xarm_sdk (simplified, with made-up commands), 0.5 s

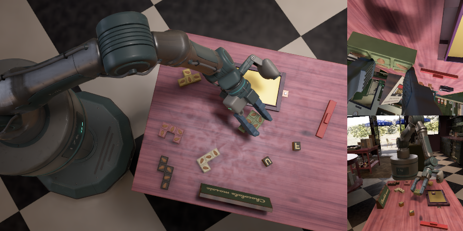R 721 214 71, 76 -31 -57, 38 92 0, 48. Base. Camera 513 -49 1272, -5 16 -99, 96 28 -1
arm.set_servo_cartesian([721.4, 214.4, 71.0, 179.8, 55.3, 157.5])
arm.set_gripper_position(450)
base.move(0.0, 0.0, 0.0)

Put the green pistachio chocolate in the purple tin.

arm.set_servo_cartesian([714.2, 233.4, 71.2, 180.0, 55.0, 178.8])
arm.set_gripper_position(406)
